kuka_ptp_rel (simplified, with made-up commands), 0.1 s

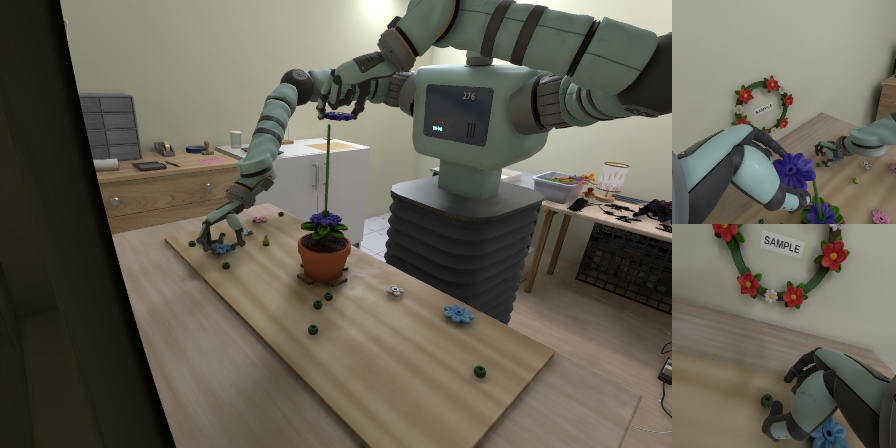R joints 91 38 -115 69 -142 19 -61, 661 -107 859, 11 49 -87, 98 -21 0, 17, tips 14 19 90, 14 60 91, 5 37 62. L joints 87 62 -55 111 99 -73 94, 511 61 1152, -7 -50 -87, -99 14 0, 33, tips 13 -8 105, 13 -70 106, 5 -37 55. Torso joints 261. Camera 901 557 1207, -58 -72 -37, -79 61 5

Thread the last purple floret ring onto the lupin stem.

R: PTP_REL {A1 -0.71, A2 -1.06, A3 0.25, A4 -1.33, A5 -0.13, A6 -0.12, A7 0.00}
L: PTP_REL {A1 0.52, A2 -0.97, A3 -0.43, A4 0.00, A5 -0.68, A6 -0.27, A7 1.22}
L: GRIP(17.4)
L: SET_thumb({thumb_x 0.5, thumb_y -3.4, thumb_z -0.5})
L: SET_index({index_x 0.4, index_y 3.2, index_z -0.5})
L: SET_middle({middle_x 0.0, middle_y -0.5, middle_z -0.9})
